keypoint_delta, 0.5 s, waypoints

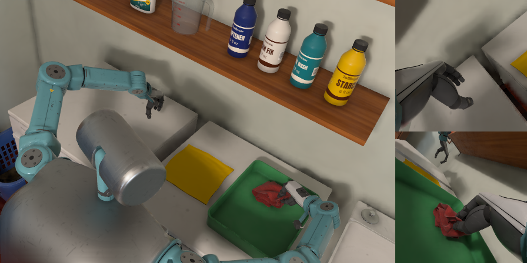R 452 1063 869, -17 89 41, -34 -45 82, 2, tips 14 34 125, 21 50 126, 1 52 126. L -38 1006 1197, 1 100 0, -47 0 -88, 46, tips 15 -17 125, 21 -77 125, 4 -78 125. Base. Camera 1982, 9 67 74, 99 -14 0

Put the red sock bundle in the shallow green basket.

R502512494499496509503499501t506540480i496474486m504487492 L500500500499500496502500504t500500500i500500500m500500500 B500500500
